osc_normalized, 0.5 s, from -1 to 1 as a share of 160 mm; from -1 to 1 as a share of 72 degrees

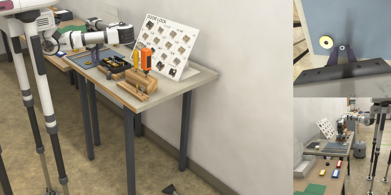R 565 168 909, -1 0 -100, 94 33 -1, 26. Base. Camera -283 -1424 1691, 53 68 -51, 79 -62 0

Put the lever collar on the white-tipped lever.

[0.000, 0.002, -0.037, 0.000, 0.000, 0.000, 1.00, 0.000, 0.000, 0.000]
